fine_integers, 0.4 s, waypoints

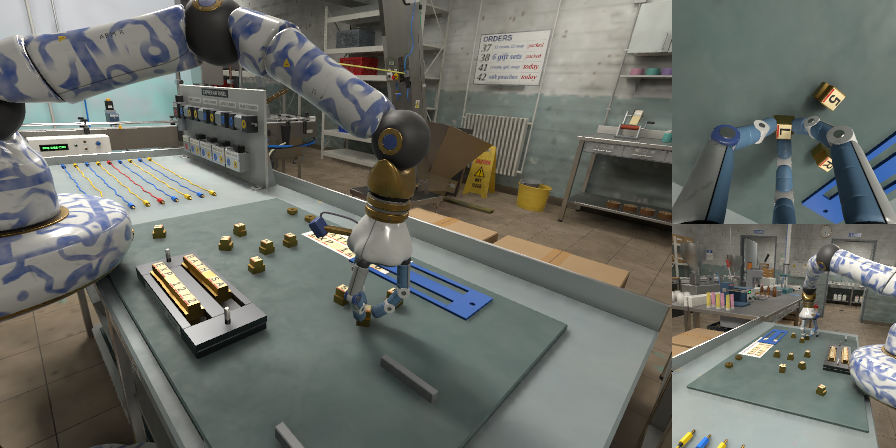R 469 -381 37, -7 7 -100, 97 22 -5, 17, tips 0 -17 147, 15 9 146, -13 8 145. Base. Camera 123 -698 346, 61 71 -35, 76 -64 4
46902,-38076,3750,-18997,-23785,-223,1744,0,-1745,14660,1476,944,14620,-1310,771,14544,0,0,0

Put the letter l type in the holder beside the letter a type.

46169,-37455,7756,-18843,-23881,-126,84,0,-1041,14391,836,321,14306,-853,475,14277,-5,72,0
